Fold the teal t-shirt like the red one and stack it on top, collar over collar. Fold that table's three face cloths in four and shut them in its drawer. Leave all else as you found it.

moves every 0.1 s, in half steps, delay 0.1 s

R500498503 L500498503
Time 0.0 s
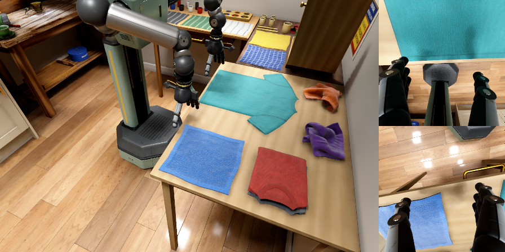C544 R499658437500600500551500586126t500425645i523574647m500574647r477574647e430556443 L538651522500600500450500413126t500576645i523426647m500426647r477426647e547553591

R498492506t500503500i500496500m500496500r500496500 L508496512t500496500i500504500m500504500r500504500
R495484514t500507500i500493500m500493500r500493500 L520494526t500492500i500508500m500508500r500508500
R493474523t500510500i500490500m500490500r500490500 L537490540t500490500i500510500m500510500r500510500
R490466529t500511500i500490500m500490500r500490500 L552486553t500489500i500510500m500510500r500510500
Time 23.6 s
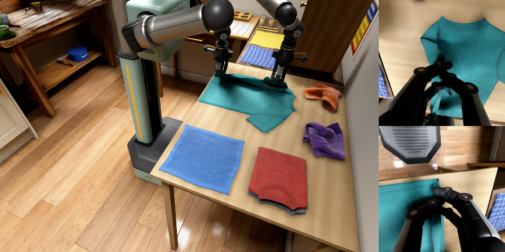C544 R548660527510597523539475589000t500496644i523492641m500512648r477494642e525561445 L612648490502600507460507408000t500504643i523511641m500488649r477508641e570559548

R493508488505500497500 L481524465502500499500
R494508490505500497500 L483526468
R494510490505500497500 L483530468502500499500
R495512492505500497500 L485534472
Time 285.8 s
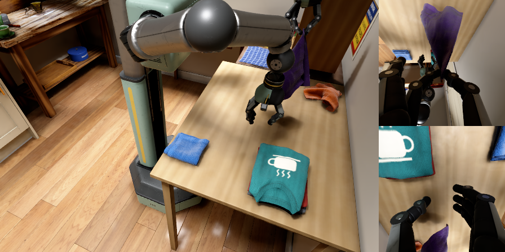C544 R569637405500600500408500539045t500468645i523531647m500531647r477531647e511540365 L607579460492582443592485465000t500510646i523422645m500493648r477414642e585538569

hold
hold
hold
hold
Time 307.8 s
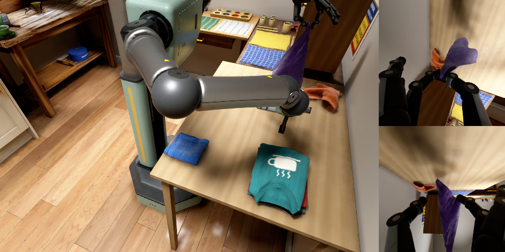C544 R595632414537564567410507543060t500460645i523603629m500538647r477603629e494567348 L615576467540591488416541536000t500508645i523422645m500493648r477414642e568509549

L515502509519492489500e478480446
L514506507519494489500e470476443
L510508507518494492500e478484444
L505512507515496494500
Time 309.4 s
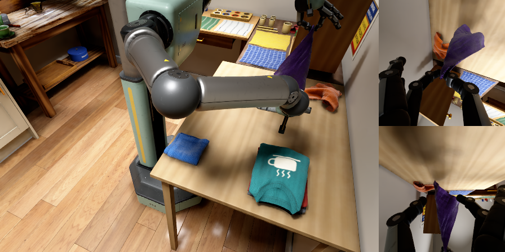C544 R595632414537564567410507543060t500460645i523603629m500538647r477603629e494567348 L620580469549586510418542539000t500508645i523422645m500493648r477414642e562504531

hold
hold
hold
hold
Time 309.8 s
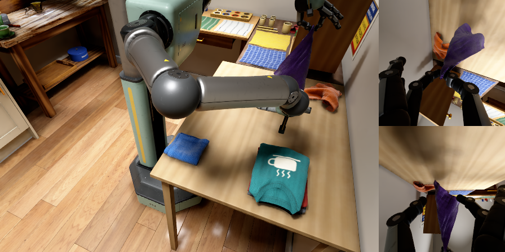C544 R595632414537564567410507543060t500460645i523603629m500538647r477603629e494567348 L620580469549586510418542539000t500508645i523422645m500493648r477414642e562504531

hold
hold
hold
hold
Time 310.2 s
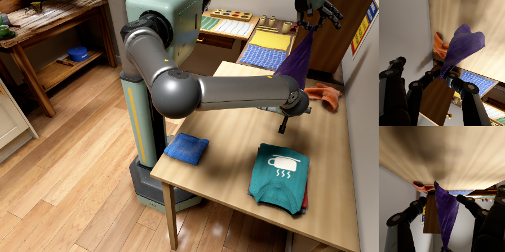C544 R595632414537564567410507543060t500460645i523603629m500538647r477603629e494567348 L620580469549586510418542539000t500508645i523422645m500493648r477414642e562504531

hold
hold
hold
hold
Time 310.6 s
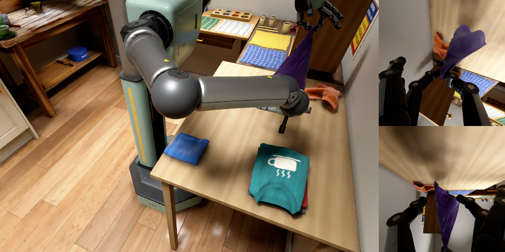C544 R595632414537564567410507543060t500460645i523603629m500538647r477603629e494567348 L620580469549586510418542539000t500508645i523422645m500493648r477414642e562504531

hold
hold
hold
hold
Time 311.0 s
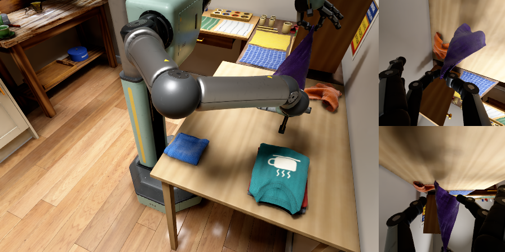C544 R595632414537564567410507543060t500460645i523603629m500538647r477603629e494567348 L620580469549586510418542539000t500508645i523422645m500493648r477414642e562504531

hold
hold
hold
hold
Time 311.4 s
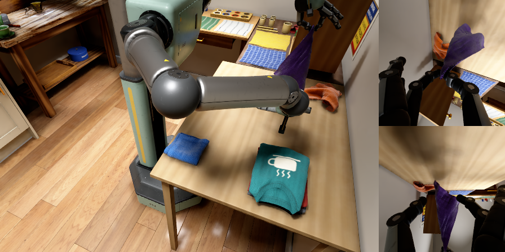C544 R595632414537564567410507543060t500460645i523603629m500538647r477603629e494567348 L620580469549586510418542539000t500508645i523422645m500493648r477414642e562504531

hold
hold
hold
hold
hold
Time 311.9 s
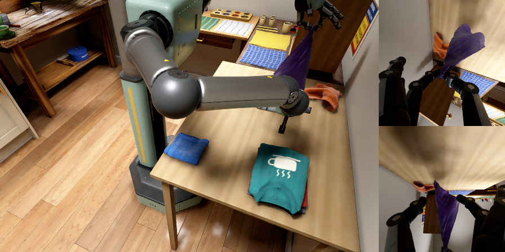C544 R595632414537564567410507543060t500460645i523603629m500538647r477603629e494567348 L620580469549586510418542539000t500508645i523422645m500493648r477414642e562504531

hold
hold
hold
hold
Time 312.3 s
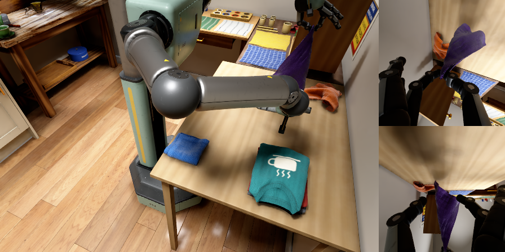C544 R595632414537564567410507543060t500460645i523603629m500538647r477603629e494567348 L620580469549586510418542539000t500508645i523422645m500493648r477414642e562504531

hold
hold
R487492506499506503500t500502500m500497500 L497498499
R476486511497514503500t500505500m500495500 L496498495
R465480515496522506500m500495500 L494498492
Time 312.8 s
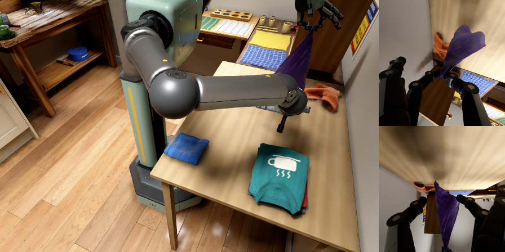C544 R594631415538565566411506546059t500460645i523603629m500537647r477603629e493567348 L620580468549587510418542539000t500508645i523422645m500493648r477414642e562504531

R459478516495526509500t500505500m500495500 L493498488
R460476518495528509500t500501500m500499500 L492500486
R461476520495528509500t500505499i500498502m500492498r500498502 L494500487500502500500
R465478520495528509500t500502500i500499500m500499500r500499500 L494498487
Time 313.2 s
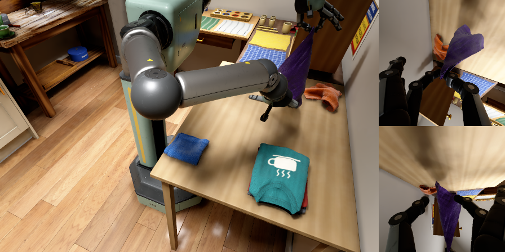C544 R586627418547569555422503562050t500464645i523603629m500532647r477603629e485565346 L618580465549586510418542539000t500508645i523422645m500493648r477414642e562504528

R467480519495528509500t500503500m500497500 L494498487
R470482520495528509500t500501500i500501499m500502501r500501499e496476502 L494500487
R471482519495528509500e504470505 L493500488
R475484518495528509500 L493498488
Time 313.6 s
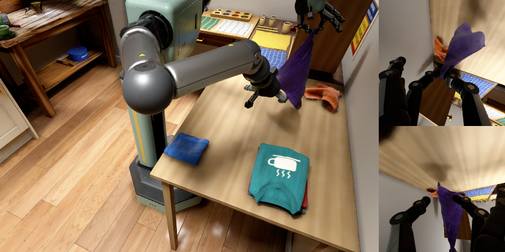C544 R579623421553574542437501578045t500467645i523602629m500530647r477602629e481562346 L617580462549587510418542540000t500508645i523422645m500493648r477414642e562505525

R477488517495528509500m500501500 L495498489500502500500
R481490517497530508500 L495498489
R484492518497530508500 L494498487
R488492518498530505500 L494498487
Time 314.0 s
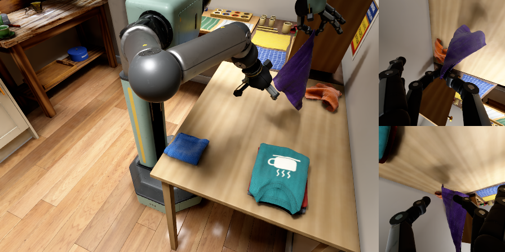C544 R575620424556578528455500590046t500467645i523603629m500531647r477603629e485556348 L616580459549587509419542541000t500508645i523422645m500493648r477414642e561505522

R493492523499530503500 L493500490
R496494530499530503500 L493500490
R499496538499530503500 L493498490
R506494543499530503500e580444563 L495498489500502500500
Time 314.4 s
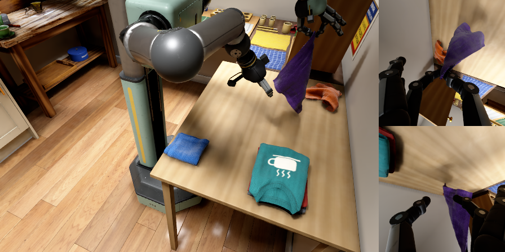C544 R573620427558579516474500596046t500467645i523603629m500531647r477603629e496548353 L615580456549587509419542540000t500508645i523422645m500493648r477414642e561505519

R509494546501530502500e582444575 L495498489
R511496550501532502500 L493498490
R515496554499532503500 L493498490
R518496555499530503500e567440612 L493500490e494500487
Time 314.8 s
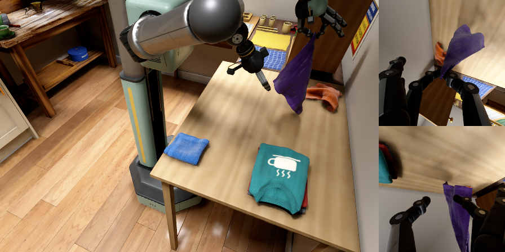C544 R576619438559580501499499600046t500467645i523603629m500531647r477603629e513536369 L614579452549587509419542541000t500508645i523422645m500493648r477414642e560506516

R521496556501530502500e550438618 L495500489e494500487
R522496560501530502500e540444625 L493498488499502498500e496502486
R524498559499530503500e533460619 L493498488
R520498546499524503500e518472595 L496498491
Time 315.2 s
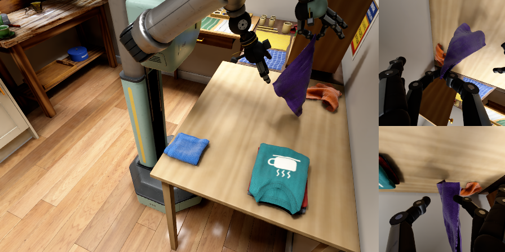C544 R581618450557581487522500598046t500467645i523603629m500531647r477603629e526523395 L614580449550586509419542542000t500508645i523422645m500493648r477414642e559505514

R514498531501516502500e505478566 L497498493
R506498515e499486533
hold
hold
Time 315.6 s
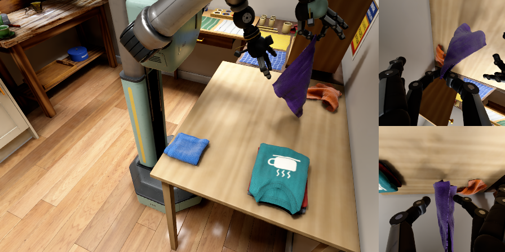C544 R584618456554582481532500595046t500467645i523603629m500531647r477603629e528518411 L613580448550586508420542542000t500508645i523422645m500493648r477414642e558506512

R498498501
hold
hold
hold
